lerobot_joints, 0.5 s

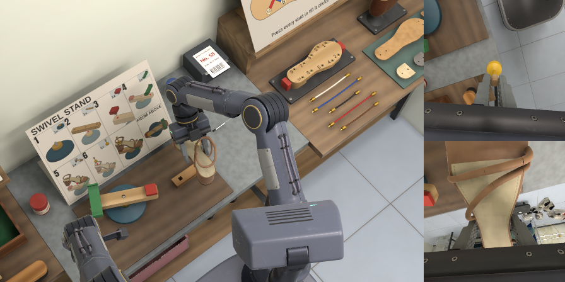R joints 5 53 5 71 -15 86 23, 481 -207 969, -49 12 -86, -23 -97 0, 52. L joints -31 17 -31 120 -16 47 78, 369 215 1022, 0 0 -100, -91 41 0, 13. Torso joints 589. Base. Camera -161 325 2590, 35 -32 -88, -62 -78 4
{"right_j1.pos": 5.2, "right_j2.pos": 52.6, "right_j3.pos": 5.0, "right_j4.pos": 71.1, "right_j5.pos": -15.3, "right_j6.pos": 86.3, "right_j7.pos": 22.7, "right_grip.pos": 48, "left_j1.pos": -31.1, "left_j2.pos": 17.3, "left_j3.pos": -30.9, "left_j4.pos": 120.1, "left_j5.pos": -15.8, "left_j6.pos": 46.5, "left_j7.pos": 77.9, "left_grip.pos": 11, "t1.pos": 589.0, "forward.pos": 0.0, "left.pos": 0.0, "turn_left.pos": 0.0}

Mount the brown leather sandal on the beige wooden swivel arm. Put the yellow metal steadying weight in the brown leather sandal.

{"right_j1.pos": -6.1, "right_j2.pos": 59.5, "right_j3.pos": 8.2, "right_j4.pos": 66.9, "right_j5.pos": -24.0, "right_j6.pos": 91.0, "right_j7.pos": 12.1, "right_grip.pos": 39, "left_j1.pos": -31.1, "left_j2.pos": 17.2, "left_j3.pos": -30.9, "left_j4.pos": 120.2, "left_j5.pos": -15.8, "left_j6.pos": 46.6, "left_j7.pos": 77.9, "left_grip.pos": 0, "t1.pos": 589.0, "forward.pos": 0.1, "left.pos": -0.1, "turn_left.pos": 0.0}
